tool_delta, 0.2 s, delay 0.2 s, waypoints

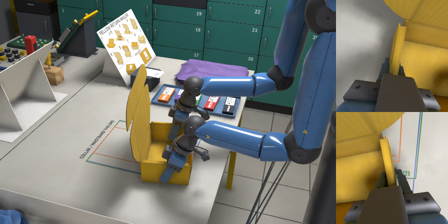R 38 840 1242, -32 95 3, 10 0 100, 32. L 9 850 1001, -40 92 4, 10 0 100, 17. Base. Camera 877, 1 51 86, 100 -2 0

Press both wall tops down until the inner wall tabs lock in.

R502500503501500501500 L493499517500501500496 B500500500
